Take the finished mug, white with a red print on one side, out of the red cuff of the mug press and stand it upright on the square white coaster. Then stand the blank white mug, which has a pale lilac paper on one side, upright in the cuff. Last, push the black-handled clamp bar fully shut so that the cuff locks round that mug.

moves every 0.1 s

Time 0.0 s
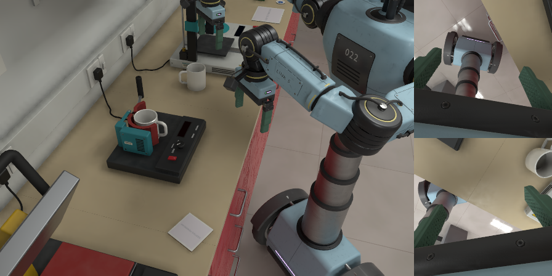C542 R505659552500600500454500589110e549611612 L532662450501600500454500589110e582624397

R500500500500500500495
R499505501500501501500 L504497497e503496496
R498512503500502502495 L510494493e508486491
R497522506500504503500 L518488488e516478483
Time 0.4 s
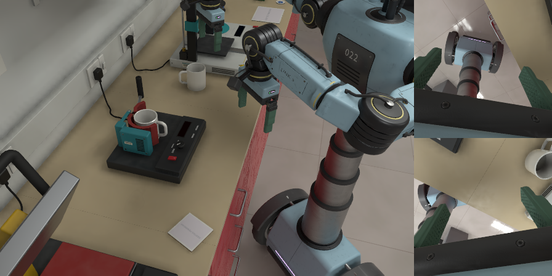C542 R505663553498600500456499590100e549614613 L535660448501600500454501589110e584621395

R496530507499506505500 L525483483e522476478
R494537507499508506495e500581502 L530479479e526481475
R492543509499509507500e508570499 L534478476e529486474
R493548512500510507495e518549502 L535478475e533481476
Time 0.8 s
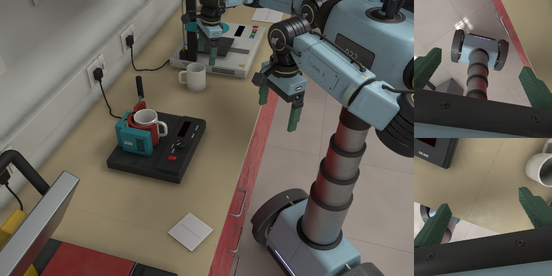C542 R502680557489599499467497594090e551643615 L548651438500600500454500589110e595613384

R493548511500511508500e521537503 L528482481e527483482
R491544505500511509497 L518488489e516492490
R486535490499511509500 L507495495e508497495
R483523476499511508496e484498492 L501499498
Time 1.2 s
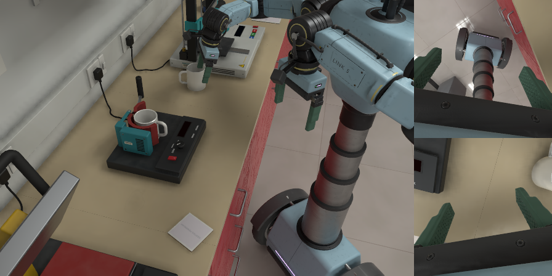C542 R497697556477597502484495599083e556654615 L555647434500600500454500589110e603608379

R484510471499509507500e478508483
R486502469499507506500e480526475
R487500468499507506500
R485500463499508506496
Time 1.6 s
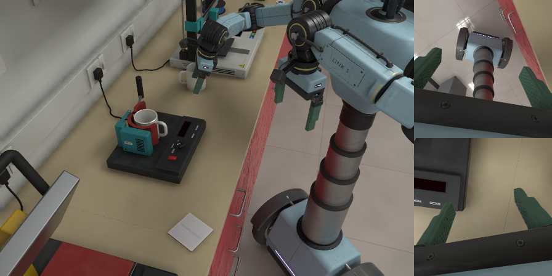C542 R492699545469595504495495600083e547662605 L555647434501600500454501589110e603607379

R481500453499510508500e470522457
R478499444499511509497e464509453
R477499443499512510500e464499451
R477499444499512510500e467494450
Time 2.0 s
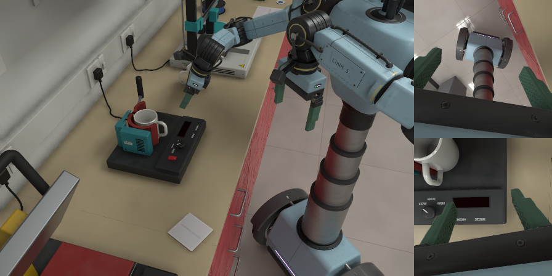C542 R481699519457590510514496599076e532668585 L555647434501600500454501589110e603608379

R479500446498512509500e471491450
R482500453498510508500e477489456
R487500467499507506500e485490468
R492500481499504503497e492493481
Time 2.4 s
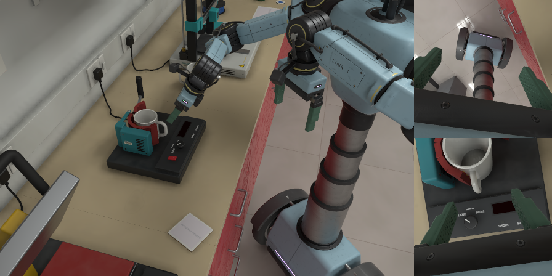C542 R474698502450585515528499596076e522663566 L555647434501600500454501589110e603608379

Re497497493
hold
R500501500
hold
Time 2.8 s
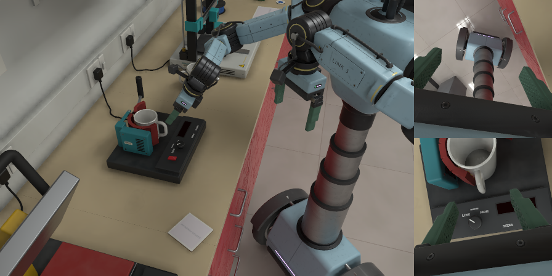C542 R474698501449585515528500596073e521663564 L555647434501600500454501589110e603608379

hold
hold
R498505501500500500479
R496510501500500500463e499497501
R492518500500501500500e497493501
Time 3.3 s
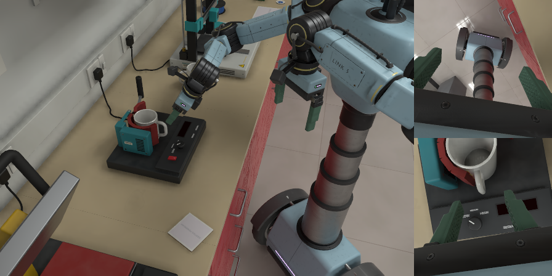C542 R473701501450585515528500596051e521662564 L555647434501600500454500589110e603608379

R489524500e498496499
R488528501
R488528502
R490525502500500500500
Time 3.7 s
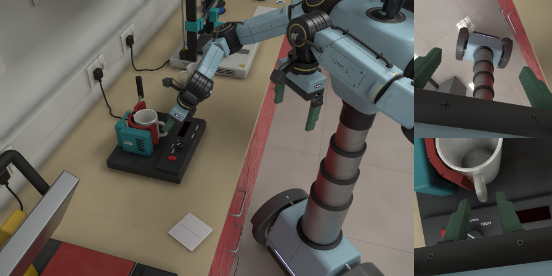C542 R468712501450585516529500596036e521663563 L555647434501600500454501589110e603608379

R493519502
R496512501
R497507501
hold
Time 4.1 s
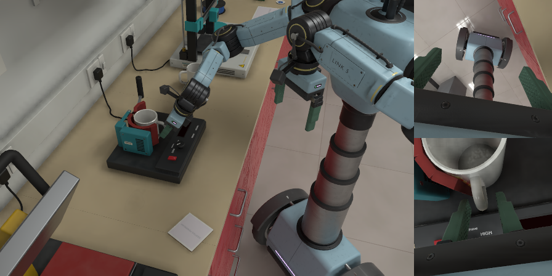C542 R465718502450585516529500596036e522665562 L555647434501600500454501589110e603608379

R500501500
R500500500500500500464
R500500500
hold
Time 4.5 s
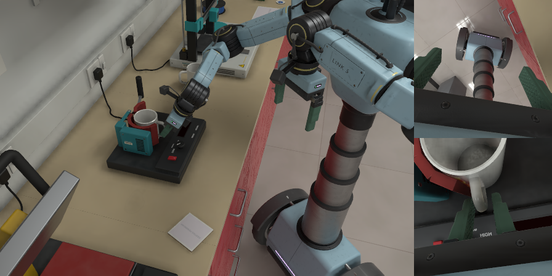C542 R465718502450585516529500596018e522665562 L555647434501600500454501589110e603608379

hold
hold
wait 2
R500497500
R500493501
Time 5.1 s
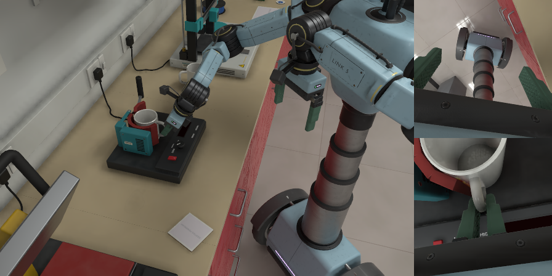C542 R465718502450585515529500596011e522665562 L555647434501600500454501589110e603608379

R500484502
R500475502
R500465501 L501500500
R499459500
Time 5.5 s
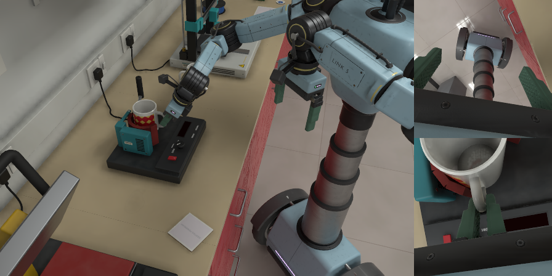C542 R465706503450585515529500596011e520661564 L555647434501600500454501589110e603608379

R500460500
R500463501
R500472501
R500482500
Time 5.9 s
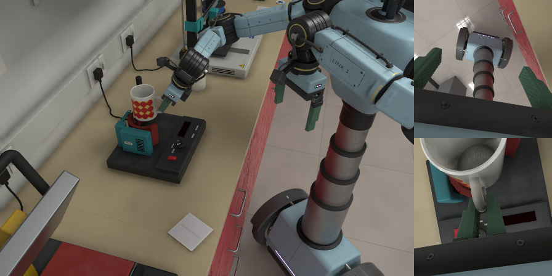C542 R465693503450585515530500596011e518655564 L555647434501600500454501589110e603608379

R500491499
hold
R500499500
R500500500500500502500
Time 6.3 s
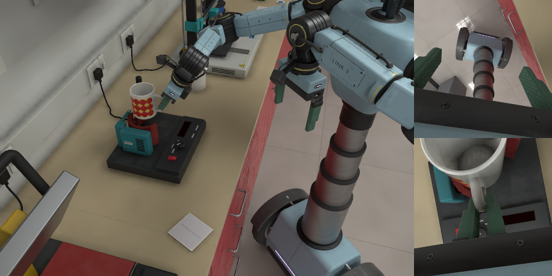C542 R465691503450585515529500596011e518654564 L555647434501600500454501589110e603608379

hold
R500499500
hold
hold
R503496494501498501500
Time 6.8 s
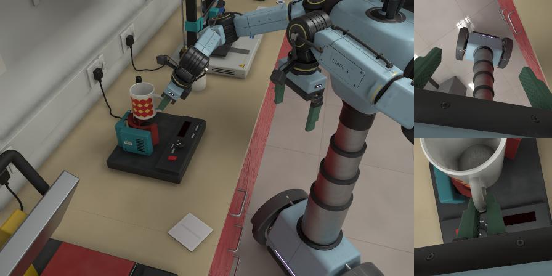C542 R465691503449585515529500596011e518654564 L555647434501600500454501589110e603608379

R506493487501495501500
R511491475500490501500
R516491466500487501500
R519495459500485501500e498504479
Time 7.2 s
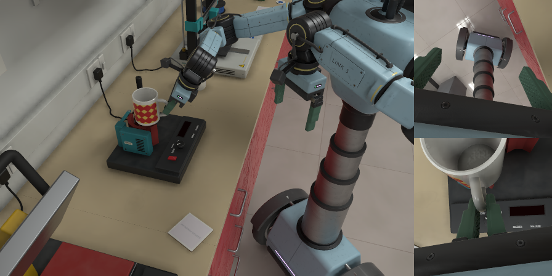C542 R471688491447585507514500599011e517653560 L555647434501600500454501589110e603608379

R520499456500483500500
R521505455500482500500
R520509456500483501500
R521517456500483501500
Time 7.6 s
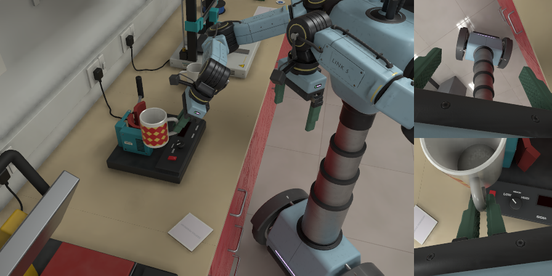C542 R479691471448585494488500599011e517655549 L555647434501600500454501589110e603608379

R521521456500483501500
R521524456500483501500e506513476
R521525456499483501500e508515476
R522525456499483501500
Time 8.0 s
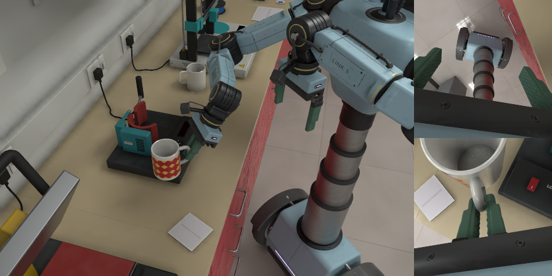C542 R488703452451585480462500593011e519660538 L555647434501600500454501589110e603608379

R522525457499483500500
R521525457500483500500
R521525457500483501500
R520525460499484501500
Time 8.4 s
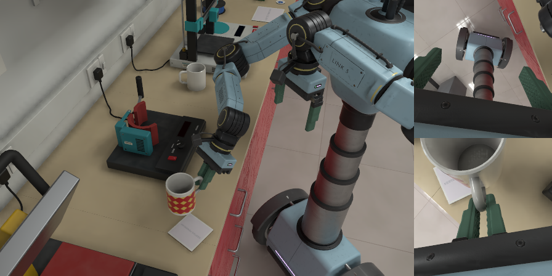C542 R496713435457585470442499582011e523664526 L555647434501600500454501589110e603608379

R517524467499487501500
R512523479499492501500
R506521489499496501500
R501516496499498500500e507510497
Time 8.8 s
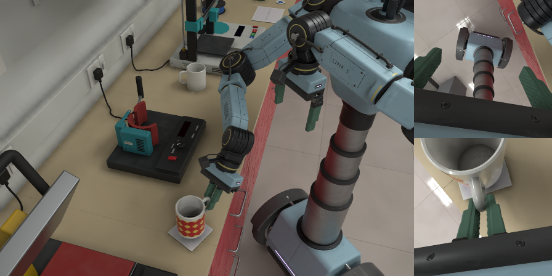C542 R501724425461585464431499573011e528667518 L555647434501600500454501589110e603608379

R501511499
R501507500
R500503500
hold
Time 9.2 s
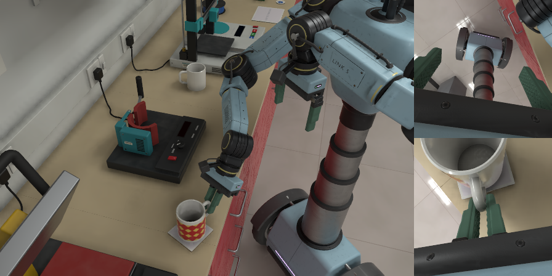C542 R502727424462585464431500572011e529669518 L555647434501600500454501589110e603608379

hold
hold
R499500500499500500525
hold
hold
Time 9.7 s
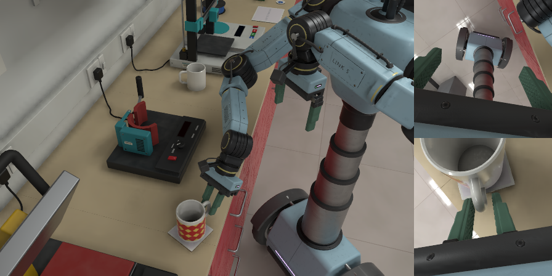C542 R501727424462585463431500572026e529669518 L555647434501600500454501589110e603608379

hold
R501500501
R502495502
R504488504
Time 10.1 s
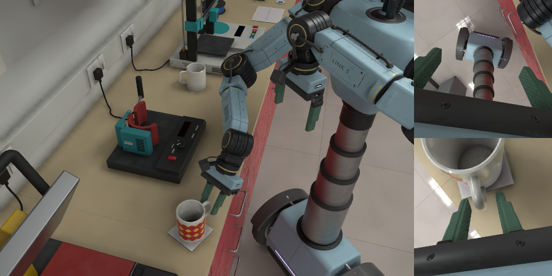C542 R502725425462585463431500572036e529669519 L555647434501600500454500589110e603608379

R506478508
R507472515501501499500
R504475528501504497500
R500482541501507495500
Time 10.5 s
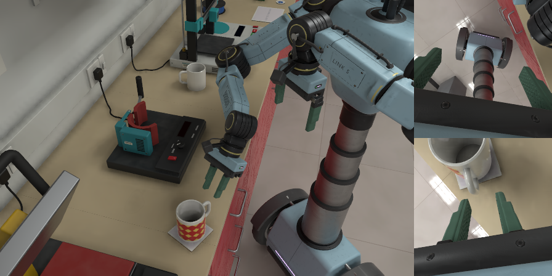C542 R504715434462586465434502575036e524666526 L555647434501600500454500589110e603608379

R495490553502509494500
R493495561502511492500e492500549
R492498563502512491500e496500552
R492499564503512492497e498496552
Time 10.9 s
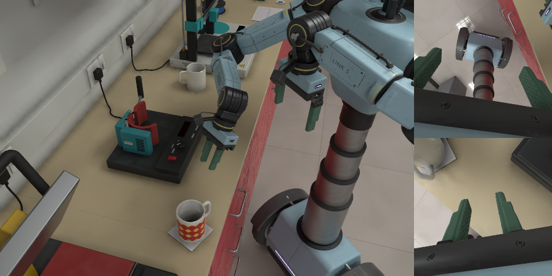C542 R501712460467590472447507585035e521665547 L555647434501600500454500589110e603608379

R492498564503511492497e501493552
R492498564502511491500
R491498564502512491500
R492498565503512492500
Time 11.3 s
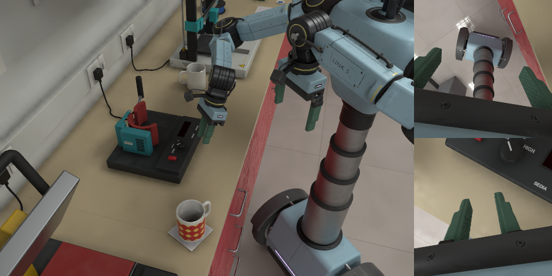C542 R498711487474595480463510593033e522661569 L555647434501600500454500589110e603608379

R492497563503512492500
R492497563502512491500
R492497563502511492500
R493498564502511492500
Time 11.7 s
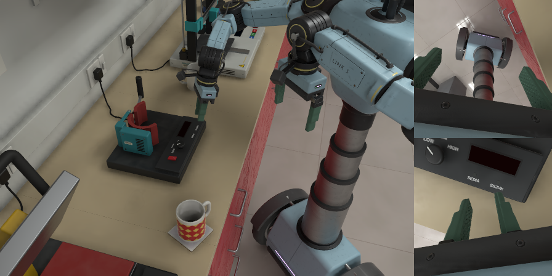C542 R495710511482597486479510597033e529653590 L555647434501600500454500589110e603608379

R493497562502511492500
R492496561502511492500
R492496563503512492500
R492497563502512492500
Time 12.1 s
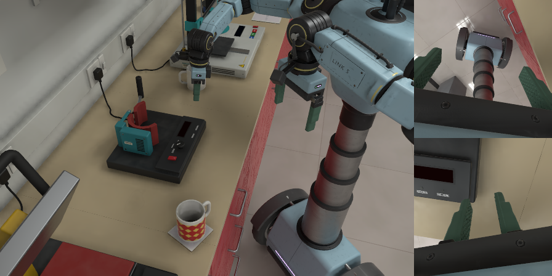C542 R492708542493599491499508600033e538643605 L555647434501600500454500589110e603608379

R492497562502511492500
R492496562502511492497
R493496561502511492500
R493496561503512492500
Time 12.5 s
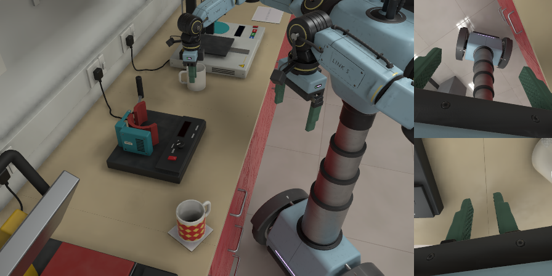C542 R489706566502600494515506599030e546635613 L555647434501600500454500589110e603608379

R493497560503511492500
R493497555502510493500
R495497543501508494500
R497498528501505496500
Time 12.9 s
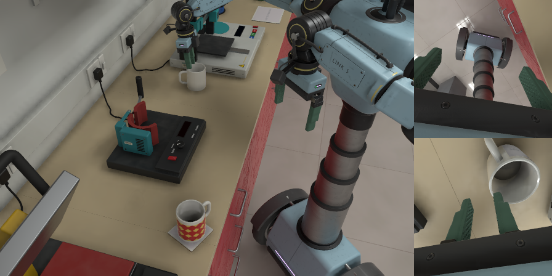C542 R487705590513599495531501595030e549632615 L555647434501600500454500589110e603608379

R498499513
R499500503501501500500
hold
hold
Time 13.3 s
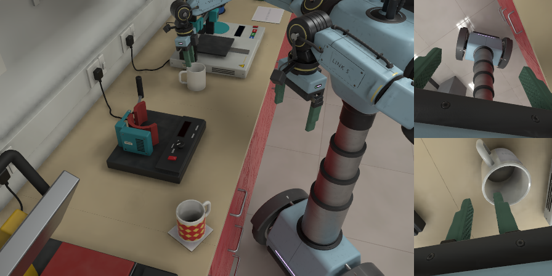C542 R486705592513599495532500595030e549632615 L555647434501600500454500589110e603608379

R501505500
R503511500
R504518499
R505524499
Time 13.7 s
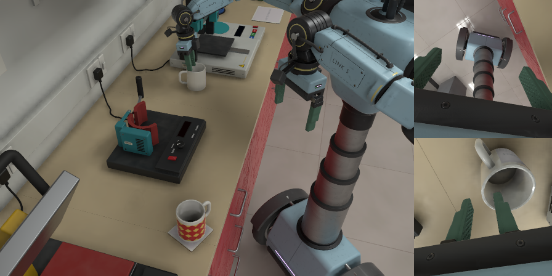C542 R488711592513599495532500595030e549633615 L555647434501600500454501589110e603608379

R505528499
R504527499
R502523499
R502518499
